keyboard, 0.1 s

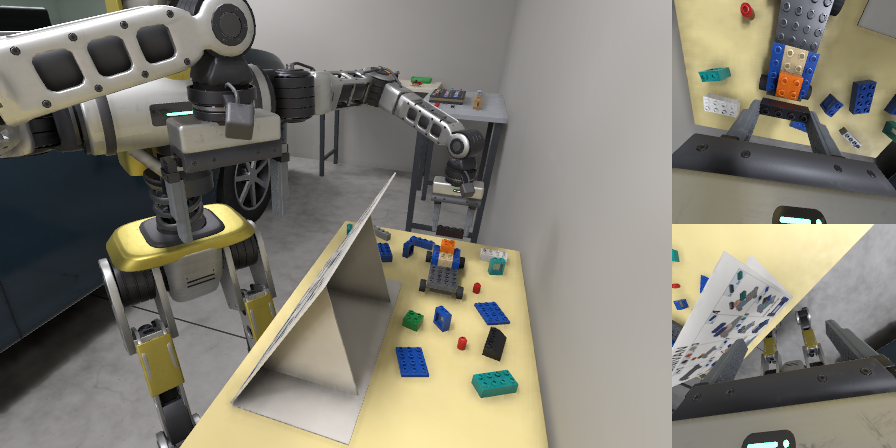R -117 211 427, 0 100 0, -80 0 -60, 110. L 291 436 848, 0 100 0, -95 0 31, 62. Base. Camera 532, 1 45 89, 100 -3 0

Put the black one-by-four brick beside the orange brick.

L> f7 x12
